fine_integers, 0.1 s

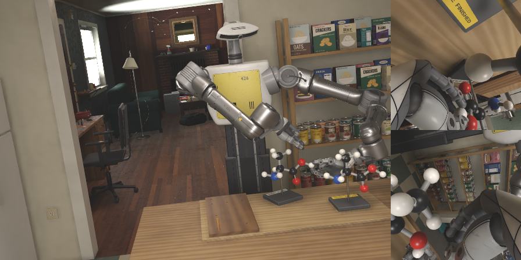R 486 248 219, -9 69 -72, -100 -9 4, 13, tips 16 36 134, 26 65 135, 7 65 135, -11 44 71. L 489 298 134, 11 -95 29, 27 30 92, 11, tips 16 -36 134, 26 -62 135, 6 -64 135, -11 -46 60. Base. Camera 2174 164 648, -97 -18 -19, -16 98 -12
48584,24782,21916,-18545,17321,7928,1339,1607,3560,13429,2591,6497,13543,665,6542,13517,-1085,4368,7114,48859,29766,13358,12561,2629,-1648,1063,1623,-3628,13378,2617,-6208,13548,581,-6413,13515,-1081,-4646,6002,0,0,0

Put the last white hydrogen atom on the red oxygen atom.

48606,24773,21906,-18543,17324,7927,1323,1573,3528,13470,2569,6446,13507,662,6480,13440,-1091,4402,7120,48839,29904,13079,12558,2634,-1650,11,1729,-5451,12755,2368,-5164,13142,579,-5410,13017,-1081,-4721,6040,1,-1,2
